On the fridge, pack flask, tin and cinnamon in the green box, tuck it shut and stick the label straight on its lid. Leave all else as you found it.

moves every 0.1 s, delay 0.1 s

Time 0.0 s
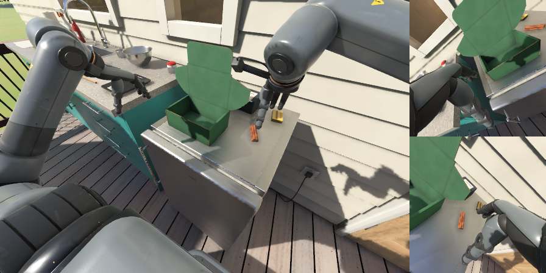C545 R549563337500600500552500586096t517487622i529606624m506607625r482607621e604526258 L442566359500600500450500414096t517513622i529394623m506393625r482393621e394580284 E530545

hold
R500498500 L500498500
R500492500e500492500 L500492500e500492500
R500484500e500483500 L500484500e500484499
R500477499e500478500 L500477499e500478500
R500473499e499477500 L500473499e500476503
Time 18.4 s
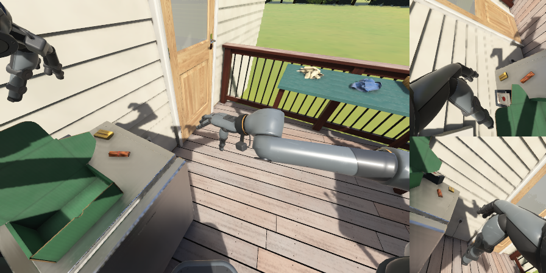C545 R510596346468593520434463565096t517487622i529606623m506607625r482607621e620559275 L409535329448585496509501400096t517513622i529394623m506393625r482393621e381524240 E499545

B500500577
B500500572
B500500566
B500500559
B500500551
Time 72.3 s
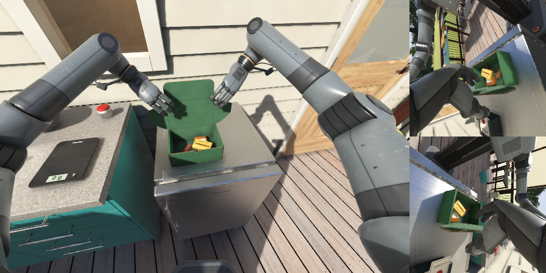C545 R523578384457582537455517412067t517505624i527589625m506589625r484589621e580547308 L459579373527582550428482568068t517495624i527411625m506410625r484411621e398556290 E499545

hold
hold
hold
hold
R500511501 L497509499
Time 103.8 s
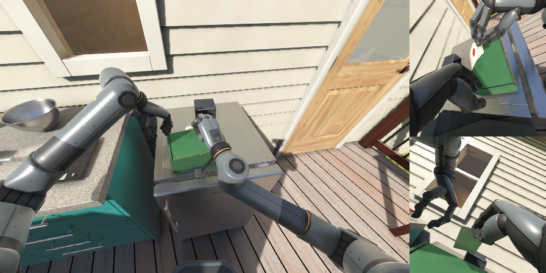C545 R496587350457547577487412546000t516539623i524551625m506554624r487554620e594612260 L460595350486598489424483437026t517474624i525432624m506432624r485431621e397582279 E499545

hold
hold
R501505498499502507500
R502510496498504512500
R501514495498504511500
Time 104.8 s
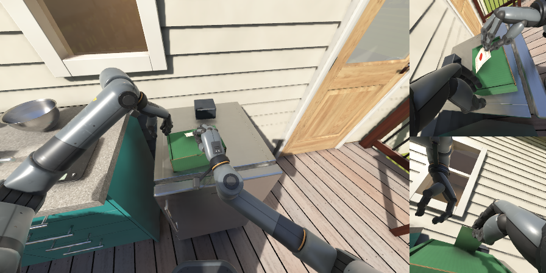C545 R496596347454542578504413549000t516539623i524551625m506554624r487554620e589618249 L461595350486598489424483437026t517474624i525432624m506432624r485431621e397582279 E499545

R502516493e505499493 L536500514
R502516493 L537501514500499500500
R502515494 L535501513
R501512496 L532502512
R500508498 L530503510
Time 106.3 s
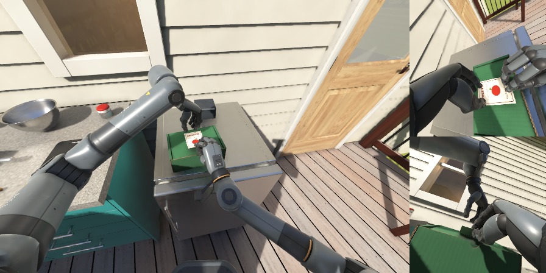C545 R498607343454542578504413549000t516539623i524551625m506554624r487554620e592617245 L489597361487598489425482437026t517474624i525432624m506432624r485431621e416580295 E499545

hold
hold
L500510500
L501519499500501500500
L501521499
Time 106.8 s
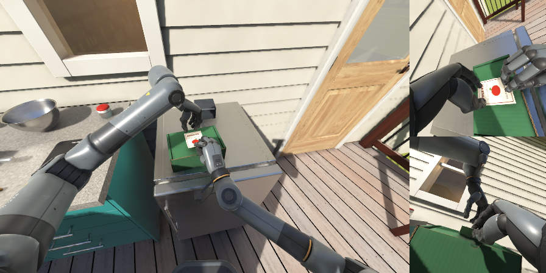C545 R497607343454542578504413549000t516539623i524551625m506554624r487554620e592617245 L489599361486598489425482437026t517474624i525432624m506432624r485431621e416581295 E499545

L500517499
L500513500
L500512500
L500511500
L499511500
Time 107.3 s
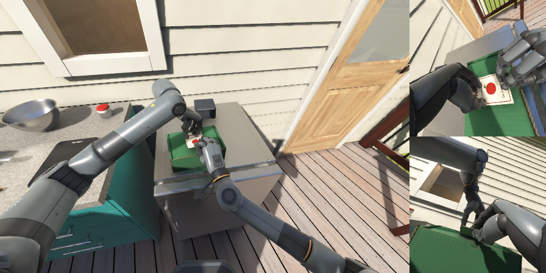C545 R497607343454542578504413549000t516539623i524551625m506554624r487554620e592617245 L489607360487598489424483437025t517474624i525433624m506432624r485431621e416585293 E499545

L499511499i500498501
hold
Li500496502
Lm500497502
Rt502505498i500495498 Li500494502
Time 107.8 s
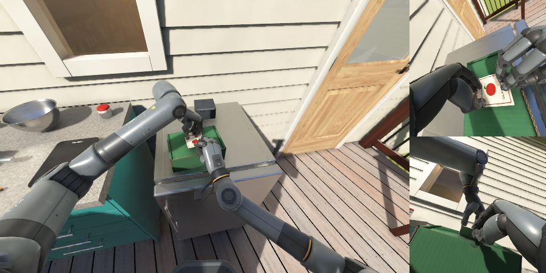C545 R497607343454542578504413549000t516539623i524551625m506554624r487554620e592617246 L489608361488599490424484437023t517474624i525435624m506434623r485431621e416586293 E499545

Rt501502500i500498500m500499500
Rt500499500i500501500m500501500r500501500 Li501493502m500496502
Rt500499500i500501500m500502500r500502500
Rt500498500i500502500m500503500r500503500 Li501492502
Rt501498500i500503500m500503500r500503500 Li501492502m500496502
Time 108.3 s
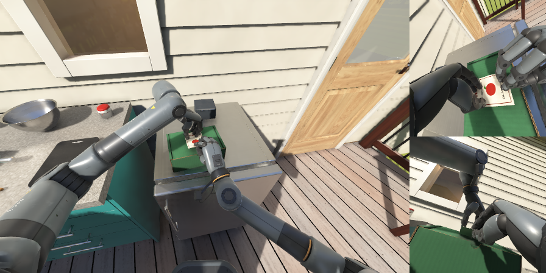C545 R497607343454542578504413549000t516538623i524551625m506555624r487554620e592617246 L489608361488599490424484437024t517474624i525435624m506433624r485431621e416585293 E499545

Rt501496500i500504500m500503500r500504500 Li501491502m500496502
Rt501496500 Lm500495502
Li501490502
Ri500501500
R500500500
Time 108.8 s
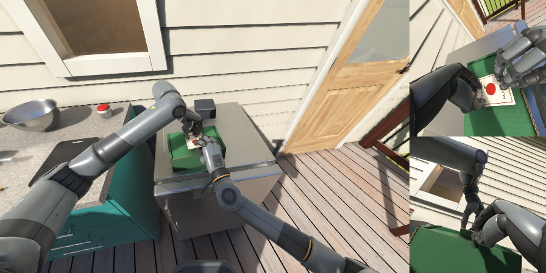C545 R497607343454542578504413549008t515533623i524555625m506559624r486559620e592617246 L489608361488599491424484437024t517474624i525434625m506433624r485431621e416585293 E499545

R501500495t502500499 Li501489502
R502499488499501501500
R503498482t503502499 Lm500495502
R505497477 Li501488502m500494502
R506497473500500500500t503503499 Li501487501
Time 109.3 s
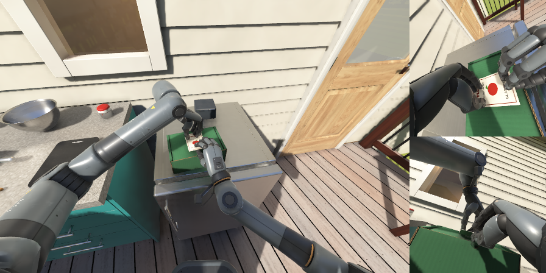C545 R498607339454542578505413549010t515531623i524556625m506559624r486559620e593617242 L490608360488599490423484438024t517474624i525434625m506433624r485431621e416585293 E499545

R507500470t501502500i500502500 Lm500494502
R507503471i500505500m500501500r500501501 Li501488501
R507505472t499500501 L498511502498500501500
R504505482m500501501 Li501489502
hold
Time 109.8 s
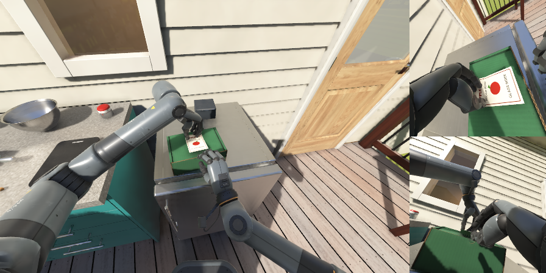C545 R501606323454542579505413549010t517534623i525560625m506560624r486560621e599614232 L490608361488599491423485438026t517474624i525432624m506432624r485431621e415586293 E499545

R500501503
hold
R500503503499501499500r500501500
R498512504498503493500
R496521505496504487500
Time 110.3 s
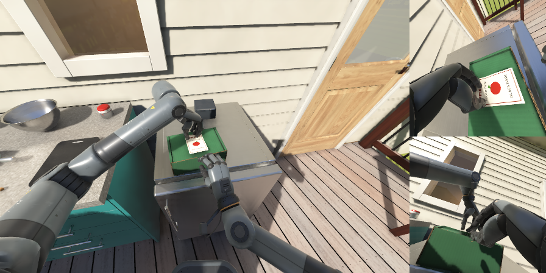C545 R502607322455542579505413549011t517533623i525561625m506560625r486560621e600614230 L489608361488599491423485438026t517474624i525432624m506432624r485431621e415586293 E499545

R496526506495505485500 Li501489502
R496525506496505485500
R495523508496504486500
R495518510497503489500
R496511513498502494500
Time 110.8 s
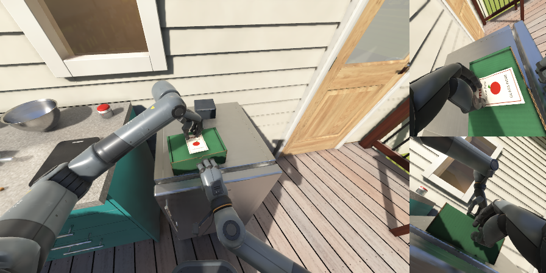C545 R500619324474556578487417555011t517533623i525561625m506560625r486561621e592618227 L489608361488599491423485438026t517474624i525432625m506431624r485431621e415586293 E499545

R496506515
R496503517 Lm500496502
R496502516
R498502511 Li501490502
Rm500504501 Lm500498502
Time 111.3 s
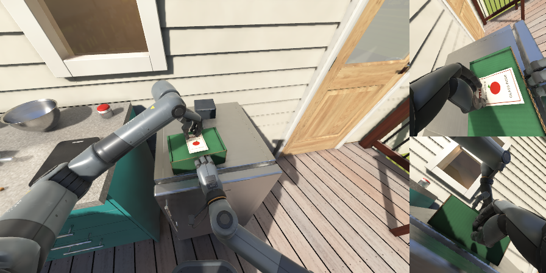C545 R498622330478558578484419556009t517533623i525560625m506557624r486561621e587621231 L489608361488599491424485437028t517474624i526430625m506430625r485431621e415586293 E499545

Lm500499502
Rm500506502 Li501494501m500500501
Rm500507502 Lm500500501
L499512499i500495501m500501501
Rm500508503 L501510493
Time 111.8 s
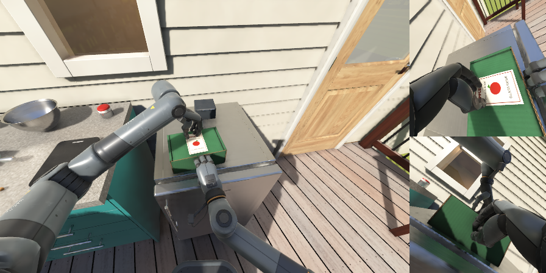C545 R498622331478558578484419556009t517533623i525560624m506557623r486561621e586621231 L489607362488599492424485437028t517474624i526429625m506430626r485431621e415586293 E499545

Rm500509503 L502509486i500496501m500501500
Rm500509504 L503508483
Ri500501500m500510504 L504507483i500498500
Rm500510504 L504507483i500499500m500501499
Rm500508503 L504506483i500501500
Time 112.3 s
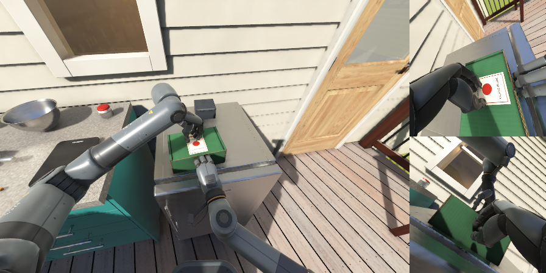C545 R498622331478559578484419556011t517533623i525561625m506561625r486561621e586621231 L491607354488599490424485437029t517474624i526427626m506431626r485431621e413587290 E499545

L503505482i500501500
L503505482i500502500
Rm500505501 L503504483i500502499
L504504483
Rm500504500 L504504484
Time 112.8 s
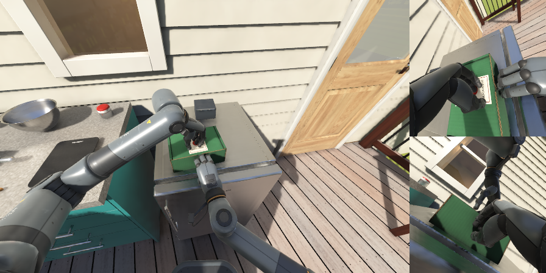C545 R498623331478559578484419557013t517533623i525561624m506563626r486561621e586621231 L493608345487599490424484437026t517474624i525431625m506432625r485431621e412590287 E499545

Rm500503500 L504503483
Rm500502500 L504503483
L503503484i500500501m500499500
Rm500501500 L502503490
L503504493i500501500
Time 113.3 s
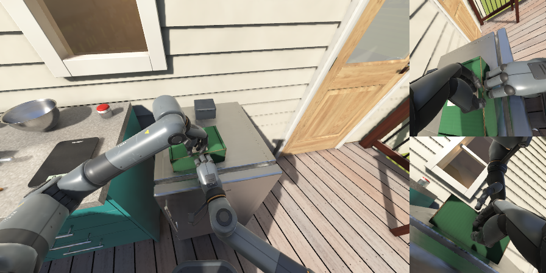C545 R498622331478559578484419557012t517533623i525561624m506561624r486561621e586621230 L494609338487599490424484437026t517474624i526431625m506432625r485431621e410591285 E499545

Rm500503502 L503505495
Rm500504502
hold
Rm500505502 Li500501500
R500501501 L502502496
R502496494 L502493496
R505488487m500505502e507496491 L500481496t500502500i500500499m500498500r500499500
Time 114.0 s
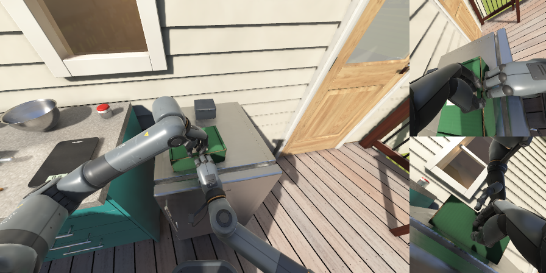C545 R498622330478558578485419556011t517533623i525561624m506560624r486561621e587621230 L494609337487599490425484436026t517474624i525431625m506432625r485431621e410591285 E499545

R512476488m500502501e511494490 L489474498501500499500i500499500
R519467495t500499500m500498499e513493493 L477476500502498498500t500502500i500497500m500498500r500498500
R523463504499499499500e514493499 L463480501502496497500t500504500i500495501m500497500r500496500
R525465511498498499500t500496500i500503500m500501499r500503500e518491508 L453482502503494496500t500502500i500497500m500498500r500497500
R527471521495493497500t500495500i500505500m500504499r500505500e530483523 L449483502504494496500t500506500i501494500m500494500r499494500
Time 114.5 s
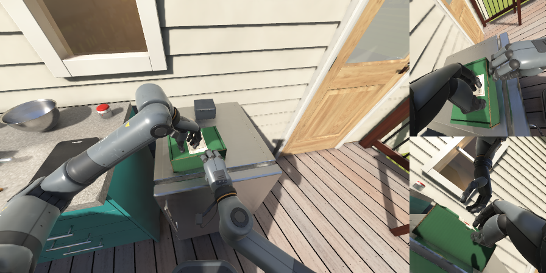C545 R507607328478560577483420557013t517532623i525561624m506562625r486561621e594617228 L483597337491599492426488434033t517478624i526428625m506428625r485428621e401588279 E499545

R529477529492489496500t500497500i500503500m500502500r500503500e543470538 L450483502504494496500t500502500i500499500m500499500r500499500
R529480534491487495500t500493500i501507500m500506500r499507500 L452483502503494496500t500507500i501494500m500494500r499494500
R529482535490487495500t500497500i500503500m500503500r500503500 L455485502503495496500t500506500i500495500m500495500r500495500
R529482536490487495500t500492500i501507500m500507500r499507500 L471491501502497498500
R529482535490487495500t500498500i500502500m500502500r500502500 L489497500
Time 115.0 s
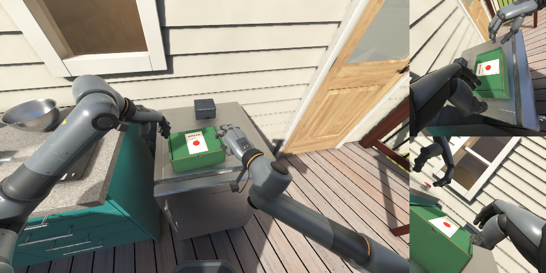C545 R521596342469571563466430563026t517525623i525568624m506568625r485569621e614599245 L460589337499600498432498426045t517484624i526422625m506422625r485422621e391587266 E499545

R529482535490487495500t500493500i501507500m500507500r499507500 L499500501500499500500
R528483533491489496500t500491500i501509500m500509500r499509500 L501500501
R519488522494494498500
hold
R501499500
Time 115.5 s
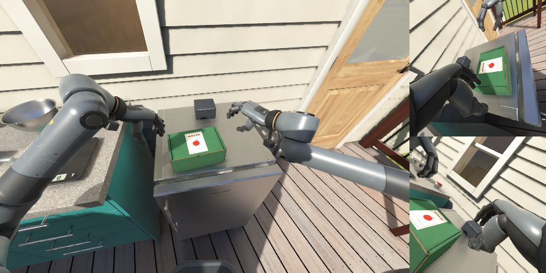C545 R534588358464582544448443564046t517516623i526578625m506579625r485579621e627560258 L457588338500600499434499425050t517486624i527420625m506420625r484420621e390587264 E499545

R501501499500500500500
hold
hold
hold
hold
